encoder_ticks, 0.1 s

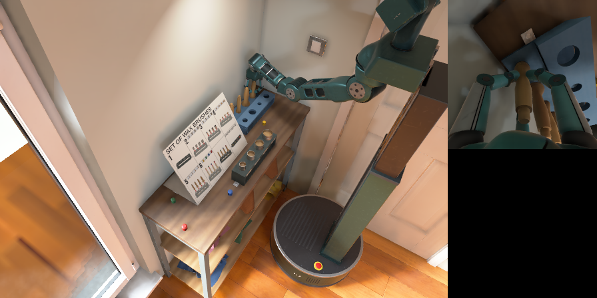R joints 18 48 50 -28 -69 -134, 628 -230 65, 0 0 -100, -48 88 0, 14, tips 0 -14 151, 14 8 151, -13 8 151. Torso joints 693. Base. Camera 18 1042 1233, 34 -54 -77, -84 -54 1
2253,2592,2617,1727,1264,528,14,0,-14,151,14,8,151,-13,8,151,693,0,0,2048

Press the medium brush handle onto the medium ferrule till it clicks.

2252,2594,2609,1725,1269,532,30,0,15,131,-24,-14,117,23,-14,118,718,0,0,2048
